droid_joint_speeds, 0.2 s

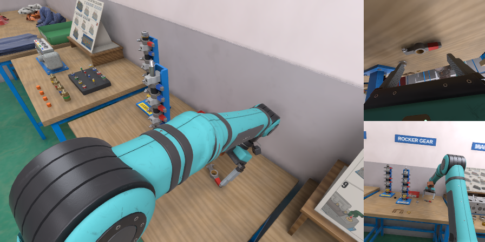R joints -12 29 87 15 103 -159, 741 203 52, -65 13 -75, -19 -98 0, 110. Base. Camera 406 -83 633, 43 63 -65, 82 -57 0

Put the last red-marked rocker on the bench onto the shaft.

[0.01, 0.08, 0.07, 0.00, -0.09, -0.05, 0.00, 0.000, 0.000, 0.00]
